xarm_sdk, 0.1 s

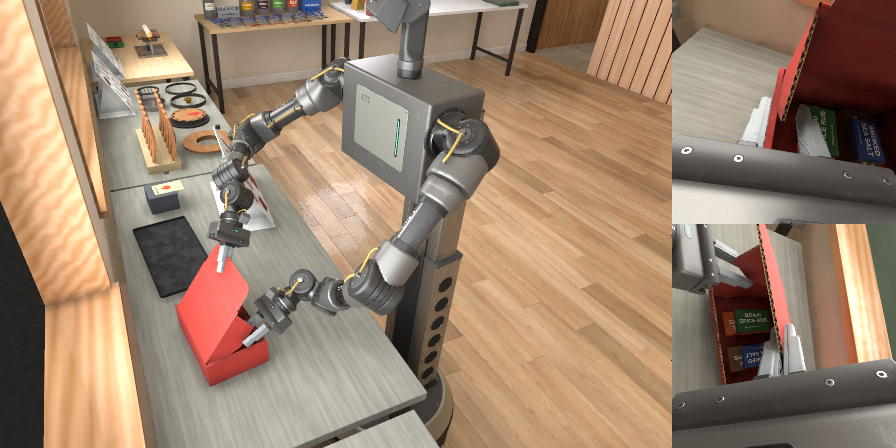R 565 -88 241, 51 57 -64, 79 -1 61, 2. L 576 61 119, 88 0 -47, 0 -100 0, 30. Base. Camera 885 946 1125, -45 -68 -57, -84 54 3
right.set_servo_cartesian([565.0, -87.9, 241.4, 136.4, -27.1, 112.8])
right.set_gripper_position(19)
left.set_servo_cartesian([576.3, 61.1, 119.3, -179.6, -62.1, -0.6])
left.set_gripper_position(233)
base.move(0.0, 0.0, 0.0)

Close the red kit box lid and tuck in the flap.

right.set_servo_cartesian([565.1, -87.8, 240.9, 136.7, -27.1, 112.7])
right.set_gripper_position(2)
left.set_servo_cartesian([538.7, 62.8, 139.1, -179.6, -62.1, -1.1])
base.move(0.1, 0.0, 0.0)
